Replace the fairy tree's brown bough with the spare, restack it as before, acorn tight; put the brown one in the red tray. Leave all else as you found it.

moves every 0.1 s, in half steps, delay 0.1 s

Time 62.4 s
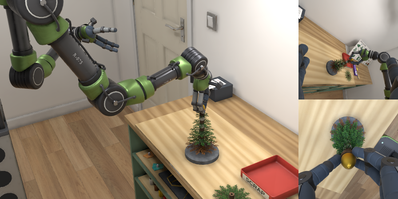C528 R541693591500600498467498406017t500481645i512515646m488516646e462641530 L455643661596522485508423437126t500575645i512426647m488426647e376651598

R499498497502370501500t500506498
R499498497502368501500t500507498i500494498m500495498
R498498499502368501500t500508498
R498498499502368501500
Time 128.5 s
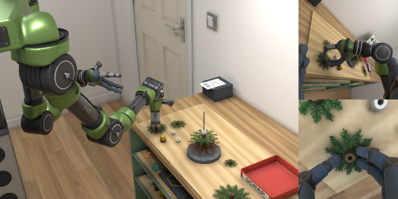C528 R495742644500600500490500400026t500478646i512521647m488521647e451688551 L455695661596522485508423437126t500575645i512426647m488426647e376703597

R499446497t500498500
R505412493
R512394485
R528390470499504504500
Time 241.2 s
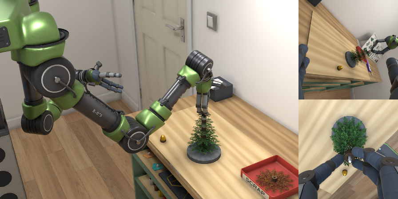C528 R543695593500600500465500406015t500483646i512516647m488515647e474684537 L455694661596522485508423437126t500575645i512426647m488426647e376703597

hold
Ri500502500
R498496499t500497500i500503500m500503500
R498478499t500496500i500503500m500503500
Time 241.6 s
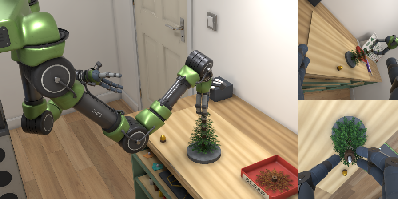C528 R543695593500600500465500406029t500476646i512523647m488522647e474684537 L455694661596522485508423437126t500575645i512426647m488426647e376703597

R496458499m500503500
R487448506500498500500
R474454514500494500500
R452472527500490500500
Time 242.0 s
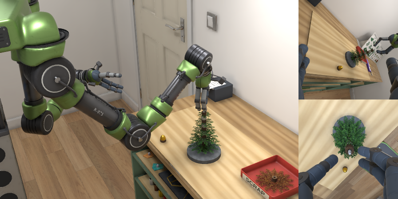C528 R541688594501600500467500406034t500474646i512524647m488525647e476682539 L455694661596522485508423437126t500575645i512426647m488426647e376703597

R434494536500488500500
R421526542500486500500
R418552545500484500500
R420576543500484500500
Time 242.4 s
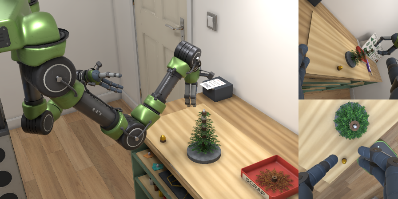C528 R527692603501600500476500403034t500474646i512525647m488525647e469685541 L455694661596522485508423437126t500575645i512426647m488426647e376703597

R426590541500486500500
R428596540502486501500
R429596538502486501500
R429596538502486501500
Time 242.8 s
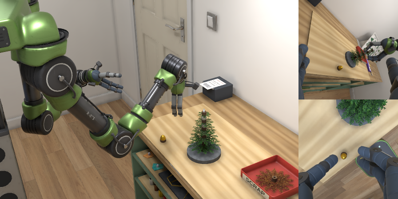C528 R516707610501600500484500401034t500474646i512525647m488525647e458691539 L455695661596522485508423437126t500575645i512426647m488426647e376703597

R429594538500488500500
R434590536500488500500
R442582530500488500500
R461568520502492501500
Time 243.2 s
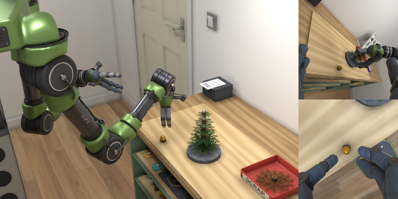C528 R503725617501600500492500400034t500474646i512525647m488525647e450695536 L455695661596522485508423437126t500575645i512426647m488426647e376703597

R477552511
R490530503
hold
hold
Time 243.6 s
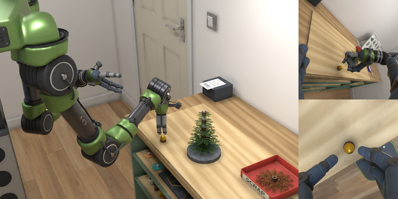C528 R502731618500600500493500400034t500474646i512525647m488525647e448696535 L455695661596522485508423437126t500575645i512426647m488426647e376703597

hold
R499526497
R499552496t500505500i500495500m500495500
R499568496t500506500i500494500m500494500
R499560496500498500500t500506500i500494500
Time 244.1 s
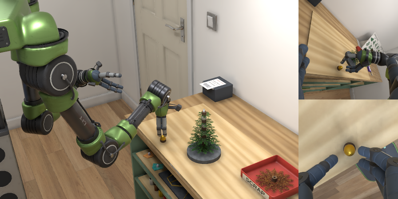C528 R502736618500600500493500400030t500476646i512523647m488523647e447697534 L455695661596522485508423437126t500575645i512426647m488426647e376703597

R499540497t500506500i500494500m500494500
R499518497500500500500t500506500i500494500m500494500
Rt500501500i500497500m500494500
Rt500503499i500497499m500498499
